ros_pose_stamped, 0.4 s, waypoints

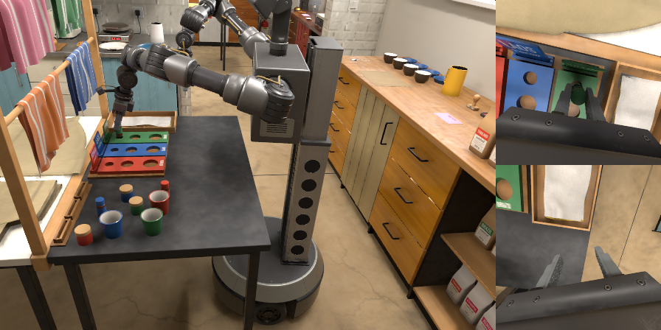R 441 -262 167, 10 1 -99, 49 -87 4, 61. L 664 -5 80, 29 4 -96, 13 -99 0, 25. Base. Camera 171 1295 722, -3 -85 -52, -100 0 5
right_pose: {position: {x: 0.4412, y: -0.2618, z: 0.1674}, orientation: {x: 0.966, y: 0.253, z: 0.050, w: 0.007}}
right_gripper: {position: 0.0608}
left_pose: {position: {x: 0.6637, y: -0.0048, z: 0.0796}, orientation: {x: -0.987, y: -0.063, z: -0.145, w: 0.010}}
left_gripper: {position: 0.0248}
base: {forward: 0.0000, left: 0.0000, turn_left: 0.000}

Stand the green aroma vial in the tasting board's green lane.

right_pose: {position: {x: 0.4412, y: -0.2616, z: 0.1674}, orientation: {x: 0.966, y: 0.252, z: 0.056, w: 0.005}}
left_pose: {position: {x: 0.6655, y: -0.0026, z: 0.0733}, orientation: {x: -0.987, y: -0.064, z: -0.148, w: 0.010}}
left_gripper: {position: 0.0222}
base: {forward: -0.0002, left: 0.0000, turn_left: 0.001}
